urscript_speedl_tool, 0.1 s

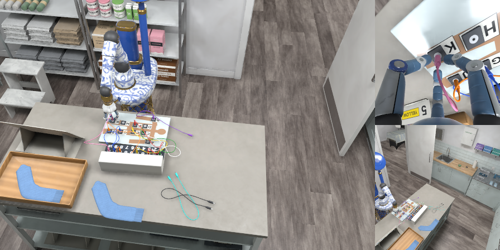R -492 1739 1527, -1 100 0, 35 0 -94, 26, tips 0 -21 146, 18 11 147, -18 11 146. Base. Camera 1796, 1 76 65, 100 -1 0

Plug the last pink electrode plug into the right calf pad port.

speedl(in_tool([0.007, -0.010, -0.030, 0.04, 0.11, 0.00]), a=5)
rq_move(211)
set_thumb([0.000, 0.000, 0.000])
set_index([0.000, 0.000, 0.000])
set_middle([0.000, 0.000, 0.000])
set_base([0.000, 0.000, 0.00])
